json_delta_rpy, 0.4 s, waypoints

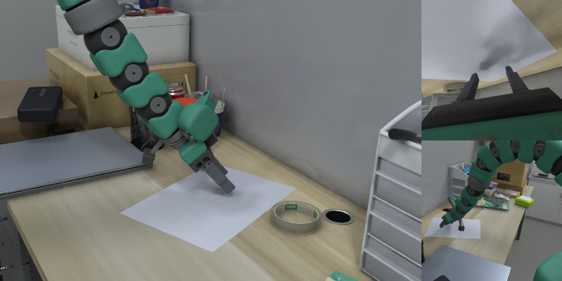R 697 304 27, 60 27 -76, -41 91 0, 60. Camera 885 -623 472, -21 91 -36, 97 24 3

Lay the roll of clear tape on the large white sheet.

{"arm": {"position": {"x": 76.4, "y": -63.1, "z": 39.8}, "rotation": {"roll": 0.3, "pitch": -1.2, "yaw": -6.3}, "grip": 1.00}}
